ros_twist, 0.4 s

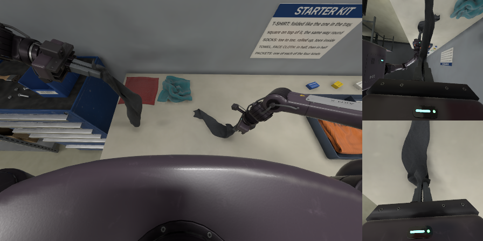R 386 -307 89, 8 7 -99, 83 -56 2, 3. L 423 263 445, 0 -90 -44, 100 1 -2, 4. Base. Head 0 63. Camera 118 0 715, 45 0 -89, 0 -100 0

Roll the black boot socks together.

right_twist: {linear: {x: -0.075, y: -0.132, z: -0.090}, angular: {x: -0.12, y: 0.14, z: 0.01}}
right_gripper: {position: 0.006}
left_twist: {linear: {x: 0.000, y: -0.001, z: 0.000}, angular: {x: 0.00, y: 0.00, z: 0.00}}
left_gripper: {position: 0.006}
cmd_vel: {linear: {x: 0.000, y: 0.000}, angular: {z: 0.000}}
head: {pan: 0.00, tilt: 0.00}
